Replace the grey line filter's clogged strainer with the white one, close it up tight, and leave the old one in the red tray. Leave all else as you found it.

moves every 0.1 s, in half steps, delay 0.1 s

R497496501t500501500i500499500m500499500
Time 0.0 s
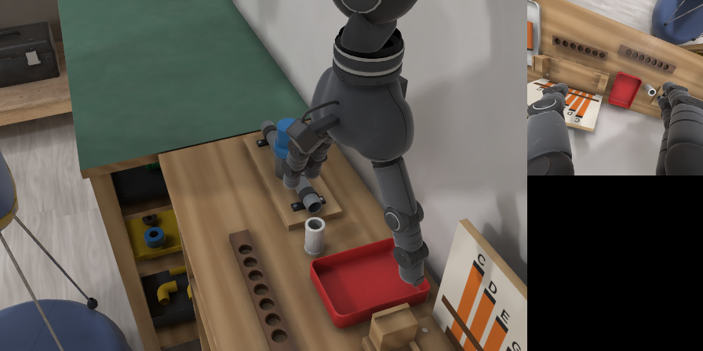C542 R519608357500600500444500583152t500408677i515590678m485590678e434495291

R496500511500504500500t500509500i500491500m500491500
R493502525500512500500t500512500i500488500m500488500
R489506549500524500500t500511500i500489500m500489500
R485510575500536500500t500509499i500490499m500490499
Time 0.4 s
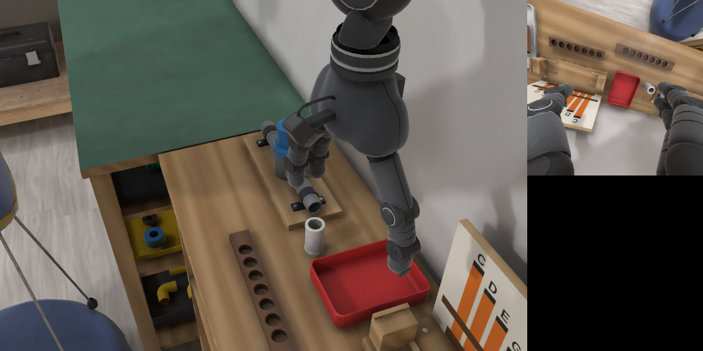C542 R518609360500600500450500586139t500418677i515580679m485580679e435496291

R481516593500544500500t500507499i500489499m500489499
R481516597500546500500t500506500i500489500m500489500
R481516599503548499500t500506500i500488500m500488500
R481516599503548499500t500507500i500488500m500488500e553500542
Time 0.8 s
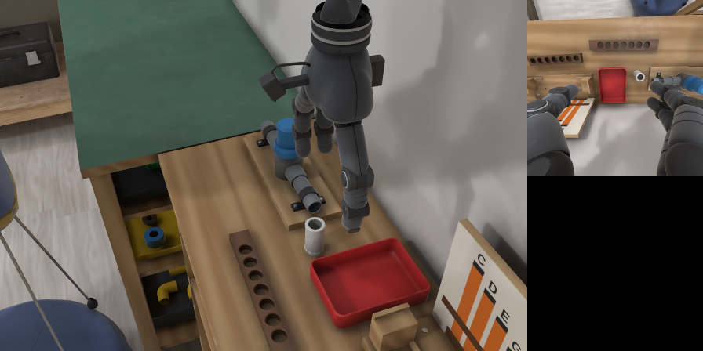C542 R515613380500600499481501598118t500427677i515567678m485567678e447496298

R481516599502546501500t500508500i500488500m500488500
R480516601502546501500t500508500i500489500m500489500
R481516599504548499500t500509500i500495500m500495500
R481514597504548499500t500509500i500495500m500495500
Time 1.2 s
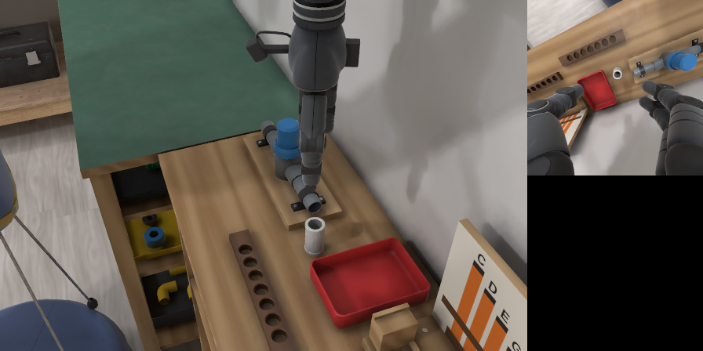C542 R511617402500600498516502599095t500436677i515553678m485553678e459494311

R481514599504548499500t500509500
R482514602503548499500t500498500i500499500m500499500
R483512600503548499500t500504500i500493500m500493500
R482510602504548501500t500504500i500499500m500499500
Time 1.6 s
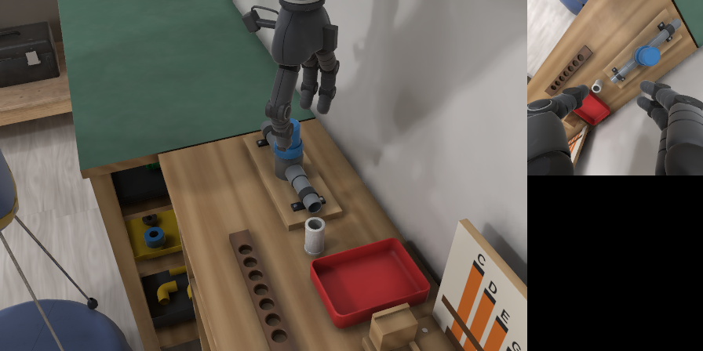C542 R508621424501600498551501586086t500442677i515551678m485551678e469491328

R480514595504546501500t500504500e550516564
R483518587503546499500t500502500i500501500m500501500e566544548
R487526561503538499500t500502500i500502500m500502500e568564523
R495532526502524501500e551558500
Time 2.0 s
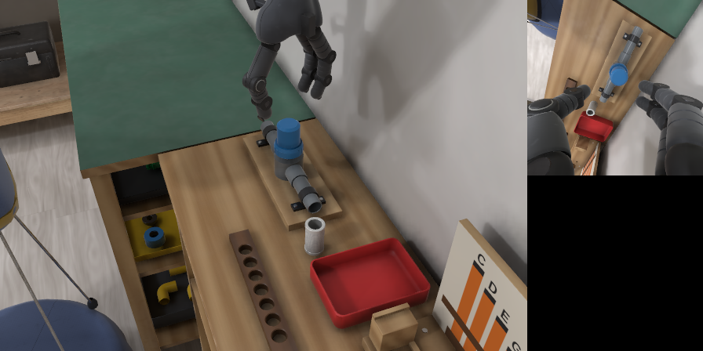C542 R504625443501600499577500564080t500447677i515549678m485549678e480493345

R496526505502512501500
hold
hold
hold
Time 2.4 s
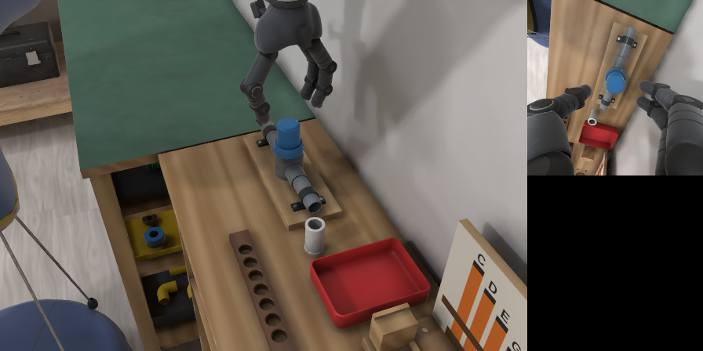C542 R504630445500600499582500557079t500448677i515550678m485550678e487500346

hold
hold
hold
R496496501
hold
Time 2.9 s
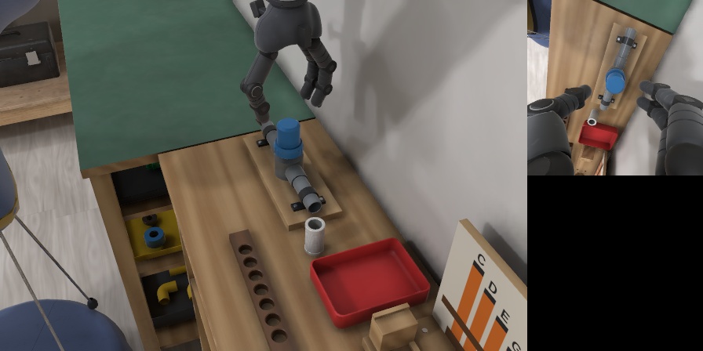C542 R504630445500600500582500557079t500448677i515550678m485550678e487500346

hold
R498498499t500501500i500499500m500499500
R501512492t500509500i500491500m500491500
R503530484t500512500i500488500m500488500
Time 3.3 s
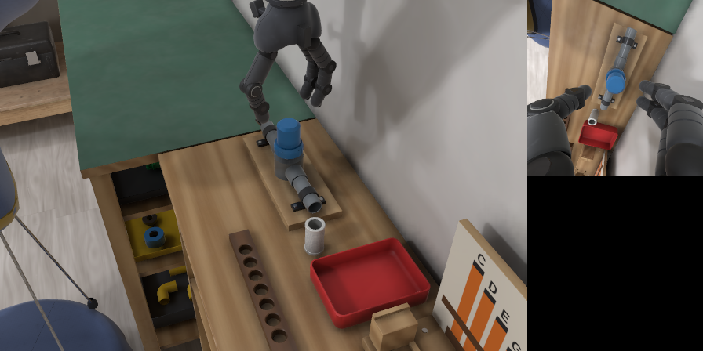C542 R504630445500600500582500557078t500449677i515550678m485550678e487500346

R502546488t500501500i500499500m500499500
R499552496t500507499i500495499m500495499
R497550501t500504500i500496500m500496500
R497542501t500506499
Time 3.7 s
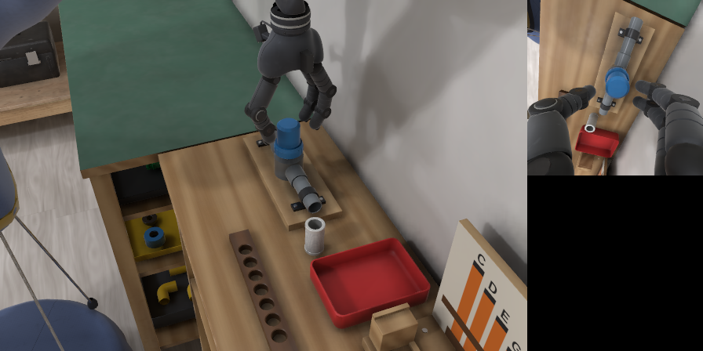C542 R505641443500600499582500557062t500457676i515542678m485542678e490504346

R497524501t500512498i500490499m500490499
R496508499t500506500i500494500m500494500
R496500499t500511501i500488500m500488500
Rt500509502i500489501m500489501
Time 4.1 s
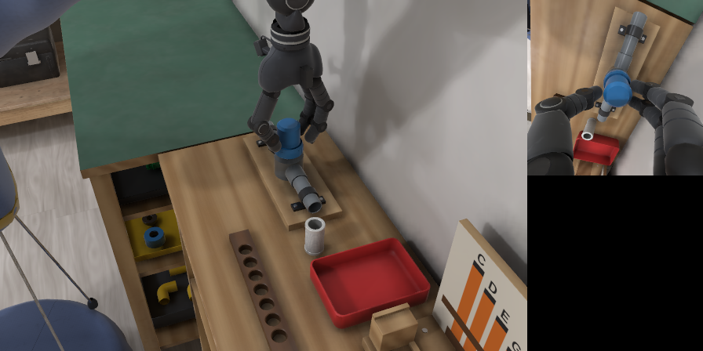C542 R505646443500600499582500557044t500467675i515534677m485534677e493507348

R497498501t500510500i500501500m500489500
Rt500504498i500495498m500498499
R496498499500498500500t500511494i500488495m500495496
R502498501500486500500t500514493i500483495m500493496
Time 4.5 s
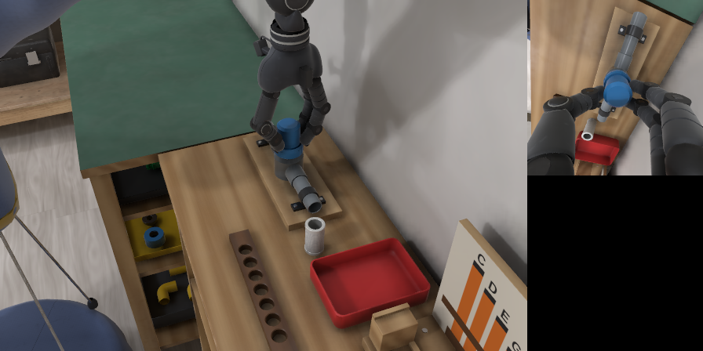C542 R505646443500600500582500557031t500474676i515532678m485523677e493507347

R506496500500466500500t500508496i500488497m500497498
R506494502500440500500t500512496i500485497m500495499
R505496504501418498500t500514495i500483496m500494499e501496504
R502496507501406498500t500517494i500481495m500493498
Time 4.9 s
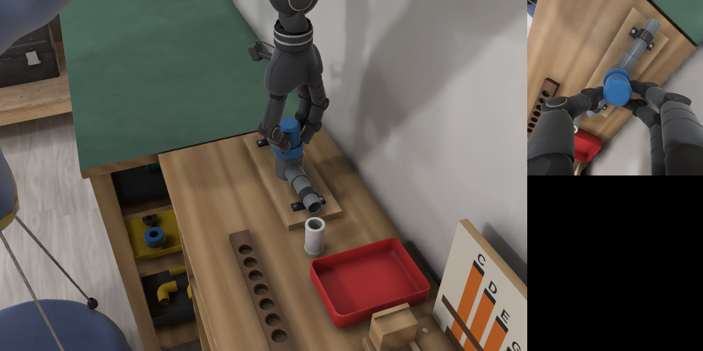C542 R506646443500600500559500581026t500476675i515531678m485518675e492506348

R497496508500404500500t500518494i500478494m500493498
R495496509500402500500i500477493
R493496508500402500500t500518494i500475493m500495499
R492496506498402499500t500518493i500474492e497492514
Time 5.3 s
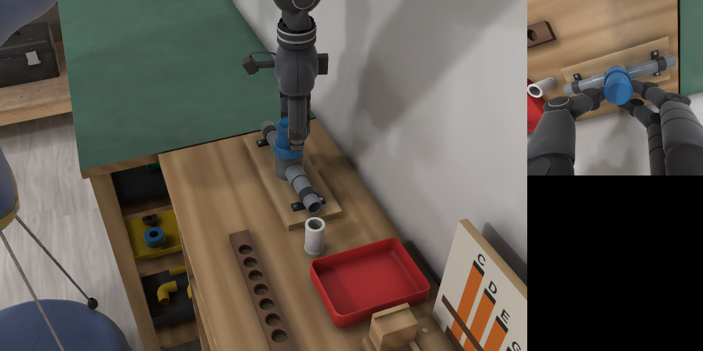C542 R508646444500600500491500600021t500478675i515532678m485513673e491503351

R488496504498402499500
R486498504500400500500
R485498501500400500500
R484498499498402499500
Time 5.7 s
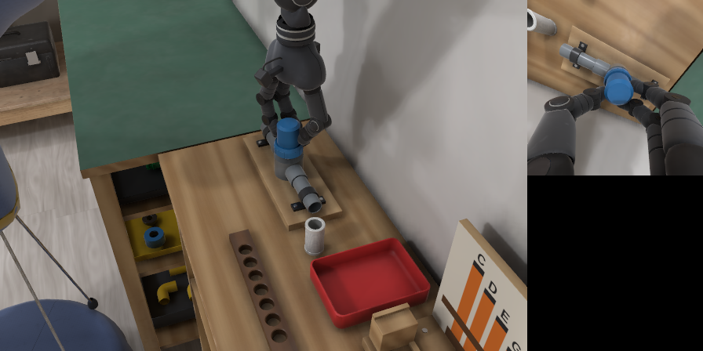C542 R507646446501600501426500568021t500479675i515532678m485512674e490500354

R485498495498400499500
R486498493497400501500i500477494
R487498489498400499500
R487498487498402499500
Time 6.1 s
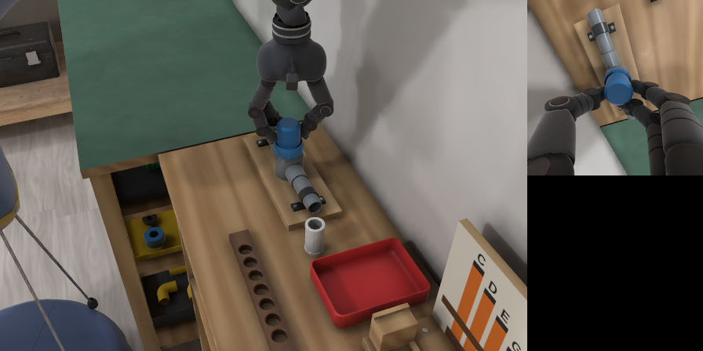C542 R505646448500600501400500499021t500478675i515532679m485512674e488496358

R488498485498400499500e494490504
R491498484498402499500
R496498482498406499500
R498498482499408497500e500502494
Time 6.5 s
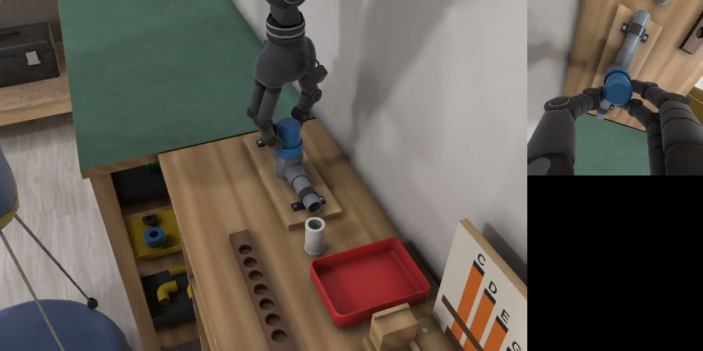C542 R503645448500600501427500432021t500477675i515531679m485511674e485492360

R500498481499408497500e511522474
R504498482498408499500e509516480
R506498483498408499500
R509498486499406497500t500519493i500480494m500501500
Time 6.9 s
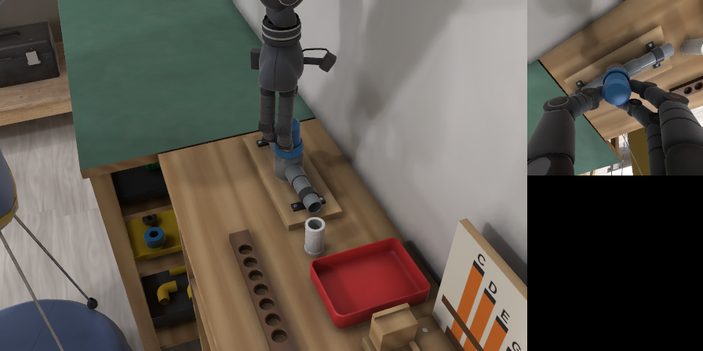C542 R501645446499600500488500401021t500476676i515529679m485510673e486494358

R511498487501412498500
R512498489501414498500e501504492
R511498491499414497500e513522479
R513498494499414497500e511516487
